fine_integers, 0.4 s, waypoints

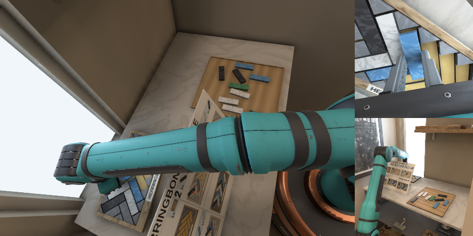R 926 164 51, 0 0 -100, 66 -75 0, 24. Base. Camera 623 198 649, 22 -43 -88, -97 -21 -14
92644,16445,5055,29421,11016,40,2416,0,0,0

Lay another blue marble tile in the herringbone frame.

92667,16441,3811,29419,11018,35,17,-3,-2,-1
